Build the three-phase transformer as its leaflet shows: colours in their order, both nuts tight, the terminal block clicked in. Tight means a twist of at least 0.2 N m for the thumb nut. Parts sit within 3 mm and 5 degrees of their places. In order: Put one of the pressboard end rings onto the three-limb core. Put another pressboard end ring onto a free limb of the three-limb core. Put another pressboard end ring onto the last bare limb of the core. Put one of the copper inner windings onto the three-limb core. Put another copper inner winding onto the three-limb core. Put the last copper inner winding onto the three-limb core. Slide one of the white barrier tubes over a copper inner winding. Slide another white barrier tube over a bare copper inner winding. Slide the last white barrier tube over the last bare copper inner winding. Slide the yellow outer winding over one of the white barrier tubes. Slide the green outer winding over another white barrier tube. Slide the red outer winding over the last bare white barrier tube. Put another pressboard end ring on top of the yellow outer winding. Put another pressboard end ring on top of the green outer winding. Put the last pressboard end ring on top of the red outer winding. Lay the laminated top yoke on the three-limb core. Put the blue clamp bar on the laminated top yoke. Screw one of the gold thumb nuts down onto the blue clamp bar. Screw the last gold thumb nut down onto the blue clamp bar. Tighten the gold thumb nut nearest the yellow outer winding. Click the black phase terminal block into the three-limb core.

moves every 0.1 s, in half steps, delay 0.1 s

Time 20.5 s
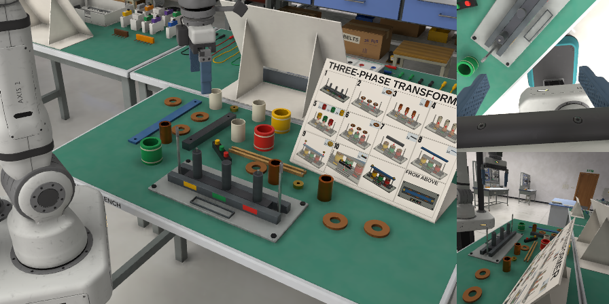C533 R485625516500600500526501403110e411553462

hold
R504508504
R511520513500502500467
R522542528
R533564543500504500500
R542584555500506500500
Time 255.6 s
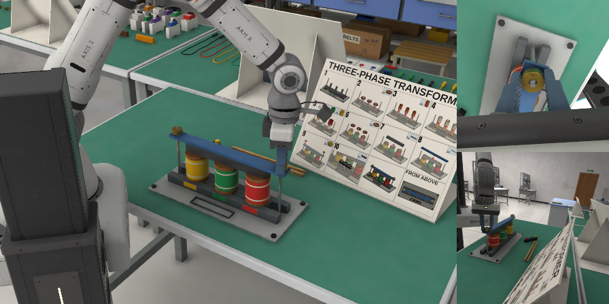C533 R531675506500600500455501411027e461555498

R500500500500612500500
R500500500500598500500
R500500500500574500500
R500500500500556500500
R500500500500550500500
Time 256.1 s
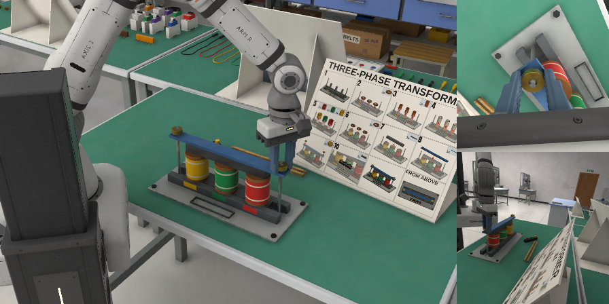C533 R531675506500600500406500467027e461555498

R500500500500550500500
R500500500500550500500
R500500500500550500500
R500500500500550500500
R500500500500542500500
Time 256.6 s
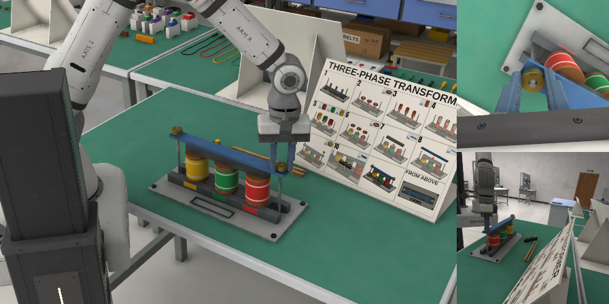C533 R530675506500600500400500509027e461555498

R500500500500532500500
R500500500500520500500
hold
hold
R500500500500502500515
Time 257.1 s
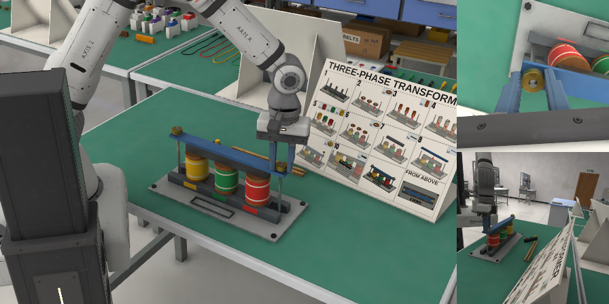C533 R530675506500600500403500524027e461555498

R500500500500502500511
hold
hold
hold
hold
R500484500
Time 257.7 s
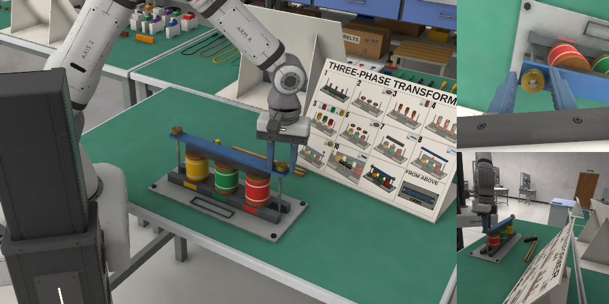C533 R531675506500600500403500525038e461555498

R498466500500498500500
R492446505500492500500
R477438516500484500504
R447446536500466500500
R415464553500446500500
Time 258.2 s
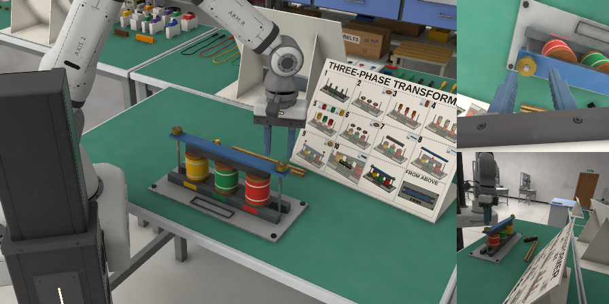C533 R526663509500600500401500513041e451550499

R394482568500432500500
R390490573500426500500
R386494575500424502500
R386494573500424502500
R386496573502426502500
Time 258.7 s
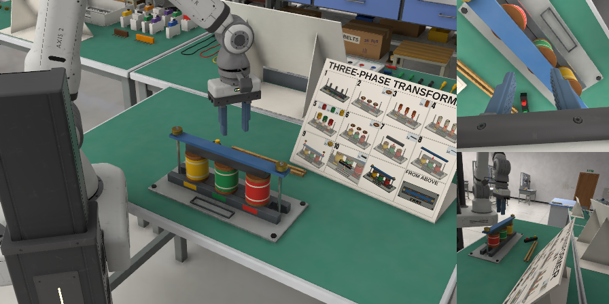C533 R498660527501600500412500452042e430543501

R386502573502426502500
R388516573500426502500
R394534570500430502500
R415554555502444502500
R441564537502462502500
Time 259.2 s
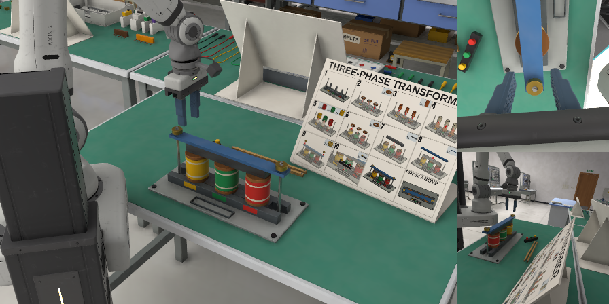C533 R471665544500600500455500411042e420542502

R470558520502480500500
R487542509500492500500
R496522502
hold
hold
